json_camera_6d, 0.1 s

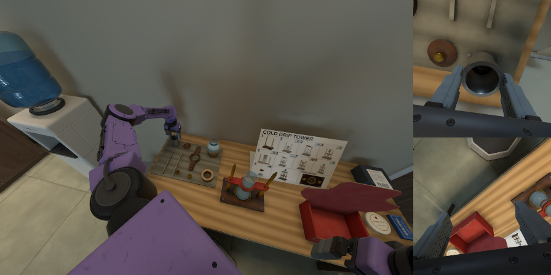R 274 268 268, 0 67 74, -73 -51 46, 94. L -216 -3 943, 0 67 74, -97 -17 15, 57. Base. Head 43 48. Camera 793, 0 -67 -74
{"right": {"position": [0.274, 0.268, 0.268], "rotation": [-0.682, 0.542, -0.490, -0.731, -0.507, 0.457], "gripper": 0.094}, "left": {"position": [-0.216, -0.003, 0.943], "rotation": [-0.225, 0.723, -0.653, -0.974, -0.168, 0.150], "gripper": 0.057}, "base": [0.000, 0.000, 0.000], "head": [0.751, 0.836]}

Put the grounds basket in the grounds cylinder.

{"right": {"position": [0.274, 0.268, 0.268], "rotation": [-0.683, 0.543, -0.489, -0.731, -0.508, 0.457], "gripper": 0.094}, "left": {"position": [-0.190, -0.032, 0.892], "rotation": [-0.225, 0.722, -0.655, -0.974, -0.167, 0.150], "gripper": 0.051}, "base": [0.000, 0.000, 0.000], "head": [0.750, 0.837]}
